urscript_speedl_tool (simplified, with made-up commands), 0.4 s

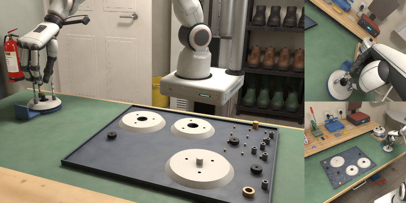R -381 326 1052, -8 99 -10, -46 -12 -88, 16, tips 21 48 177, 34 85 178, 9 85 178, -13 57 96, -30 55 85. Base. Camera 1263, 0 36 93, 100 0 0

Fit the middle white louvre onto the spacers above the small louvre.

speedl(in_tool([0.000, 0.003, -0.034, 0.00, 0.00, 0.00]), a=5)
rq_move(225)
set_thumb([0.000, 0.000, 0.000])
set_index([0.000, 0.000, 0.000])
set_middle([0.000, 0.000, 0.000])
set_ring([-0.002, 0.000, -0.002])
set_little([0.000, 0.000, 0.000])
set_base([0.000, 0.000, 0.000])
